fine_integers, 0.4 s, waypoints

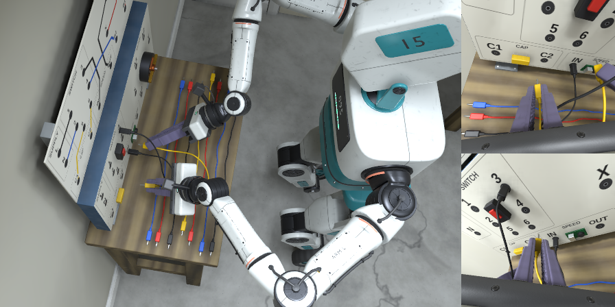R 611 28 170, 85 24 -47, -14 -75 -64, 12. L 610 129 108, 61 -28 -75, -3 -95 32, 12. Camera 503 537 1464, -7 -35 -93, -100 1 7
61070,2826,16954,-22309,6113,-11900,1176,61029,12875,10755,26674,1046,9096,1186

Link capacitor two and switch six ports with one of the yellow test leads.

63429,5294,16309,-22302,6128,-11881,627,64233,10998,10089,26096,-661,8851,629
